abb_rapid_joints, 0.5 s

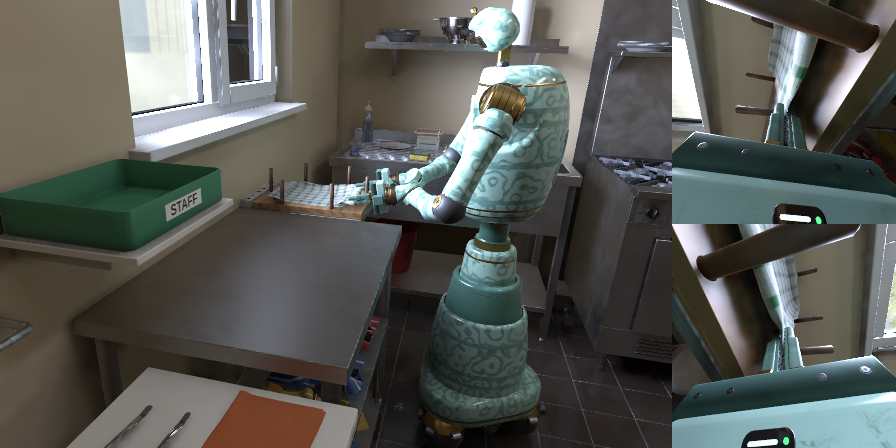R joints 26 25 -68 100 -31 -69 18, 505 -79 921, 98 9 -19, 19 1 98, 4. L joints 24 22 -68 100 -28 -84 23, 493 95 919, 98 9 -20, -20 -2 -98, 3. Torso joints 397. Base. Camera 157 1681 1413, 23 -91 -34, -97 -25 3
T_ROB_R: MoveAbsJ [26.0,25.3,-68.0,100.2,-31.4,-69.2,18.0], vmax, fine, tool0;
T_ROB_R: g_MoveTo 4.0;
T_ROB_L: MoveAbsJ [24.3,21.8,-67.8,99.7,-28.2,-83.8,23.1], vmax, fine, tool0;
T_ROB_L: g_MoveTo 3.2;
Set_torso [397.2];
Set_base [0.0,0.0,0.0];

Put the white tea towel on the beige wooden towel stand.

T_ROB_R: MoveAbsJ [26.1,25.3,-67.8,100.7,-30.9,-69.3,17.5], vmax, fine, tool0;
T_ROB_R: g_MoveTo 20.0;
T_ROB_L: MoveAbsJ [24.3,21.7,-67.8,99.8,-28.3,-84.0,22.8], vmax, fine, tool0;
T_ROB_L: g_MoveTo 20.2;
Set_base [0.0,-0.1,0.0];
